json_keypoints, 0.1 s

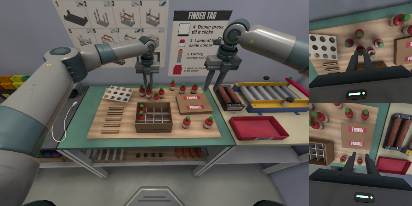R 601 -290 211, -1 0 -100, 0 -100 0, 38. L 719 37 117, 0 0 -100, 1 -100 0, 20. Base. Head 0 48. Camera 136 -2 613, 67 0 -74, 0 -100 0
{"right": {"points": [601.2, -289.5, 331.2, 600.5, -260.7, 211.2, 600.7, -318.3, 211.2]}, "left": {"points": [719.4, 37.0, 236.8, 719.2, 17.4, 116.8, 718.9, 57.0, 116.9]}, "base": [0.0, 0.0, 0.000], "head": [0.000, 0.833]}

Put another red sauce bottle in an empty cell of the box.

{"right": {"points": [600.9, -289.4, 331.4, 600.3, -260.7, 211.4, 600.4, -318.2, 211.4]}, "left": {"points": [702.9, 39.4, 292.4, 702.7, 22.8, 172.4, 702.5, 56.5, 172.5]}}
